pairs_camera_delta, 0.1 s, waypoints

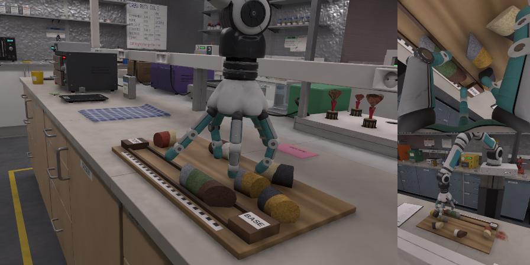R 63 51 580, -5 97 25, 49 24 -84, 83, tips 0 -50 146, 112 -37 129, 29 40 146, -29 40 146, -111 -36 131. Camera 275, 4 -97 -25

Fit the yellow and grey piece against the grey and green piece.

position x=+14 y=-1 z=+5 rotation rx=-1.6 ry=+31.7 rz=+7.8 thumb thumb_x=+0 thumb_y=+0 thumb_z=+0 index index_x=+0 index_y=+0 index_z=+0 middle middle_x=+0 middle_y=+0 middle_z=+0 ring ring_x=+0 ring_y=+0 ring_z=+0 little little_x=-1 little_y=-1 little_z=-1
